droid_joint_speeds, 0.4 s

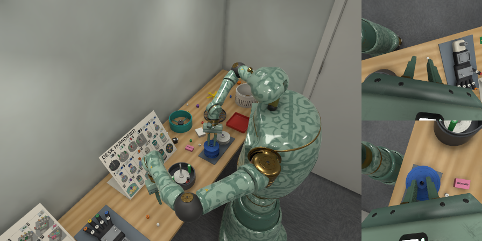R joints 81 56 -111 125 -114 50 -48, 321 -138 100, -6 48 -87, 98 18 3, 24. L joints 104 51 -111 100 132 -117 39, 434 333 214, -23 25 -94, 74 67 1, 28. Torso joints 376. Base. Camera 132 837 1251, 26 -67 -69, -95 -30 -6

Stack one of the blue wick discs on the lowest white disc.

[0.21, -0.44, 0.31, -0.06, 0.00, 0.30, 0.56, 1.00, 0.00, 0.00, 0.00, 0.00, 0.00, 0.00, 0.00, 0.74, 0.000, 0.000, 0.000, 0.000]
